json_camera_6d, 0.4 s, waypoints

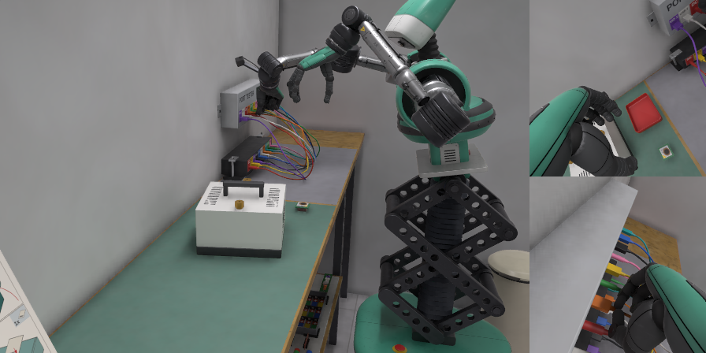R -17 -201 1797, -27 88 39, 31 -30 90, 0, tips 16 38 106, 19 52 109, 7 45 63, -11 43 56, -22 42 51. L 123 -205 1410, -1 95 30, 98 8 -21, 61, tips 15 -9 125, 21 -85 126, 4 -85 125, -12 -86 122, -27 -87 110. Base. Camera 538, 1 -95 -30
{"right": {"position": [-0.017, -0.201, 1.797], "rotation": [-0.911, -0.364, 0.194, 0.313, -0.304, 0.900], "gripper": 0.000, "thumb": [0.016, 0.038, 0.106], "index": [0.019, 0.052, 0.109], "middle": [0.007, 0.045, 0.063], "ring": [-0.011, 0.043, 0.056], "little": [-0.022, 0.042, 0.051]}, "left": {"position": [0.123, -0.205, 1.410], "rotation": [0.222, -0.294, 0.930, 0.975, 0.076, -0.209], "gripper": 0.061, "thumb": [0.015, -0.009, 0.125], "index": [0.021, -0.085, 0.126], "middle": [0.004, -0.085, 0.125], "ring": [-0.012, -0.086, 0.122], "little": [-0.027, -0.087, 0.110]}, "base": [0.000, 0.000, 0.000]}

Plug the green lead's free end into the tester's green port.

{"right": {"position": [-0.017, -0.200, 1.797], "rotation": [-0.911, -0.364, 0.195, 0.314, -0.304, 0.899], "gripper": 0.003, "thumb": [0.017, 0.033, 0.107], "index": [0.018, 0.061, 0.108], "middle": [0.006, 0.044, 0.070], "ring": [-0.010, 0.041, 0.064], "little": [-0.021, 0.040, 0.058]}, "left": {"position": [0.123, -0.205, 1.410], "rotation": [0.222, -0.294, 0.930, 0.975, 0.076, -0.209], "gripper": 0.061, "thumb": [0.015, -0.009, 0.125], "index": [0.021, -0.084, 0.126], "middle": [0.004, -0.084, 0.125], "ring": [-0.012, -0.086, 0.122], "little": [-0.027, -0.087, 0.109]}, "base": [0.000, 0.000, 0.000]}
